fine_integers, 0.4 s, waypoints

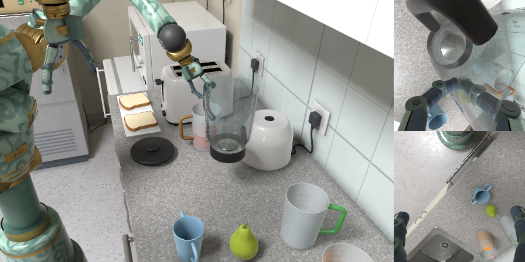R 304 7 479, 0 0 -100, 0 100 0, 83, tips 0 -50 96, 0 49 97. L 363 377 282, 51 9 -86, 84 16 52, 0, tips 0 6 95, 0 -4 97. Camera 722 -347 720, -39 73 -56, 88 47 0
30353,665,47933,4,-31393,38,8320,0,-4950,9645,0,4898,9687,36337,37691,28211,17489,20996,5787,0,0,588,9534,0,-436,9652

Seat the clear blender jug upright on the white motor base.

30325,677,47914,1,-31403,21,8320,0,-4950,9645,0,4898,9687,39971,46845,35094,16214,21951,6379,0,0,-2248,7046,0,3093,5202
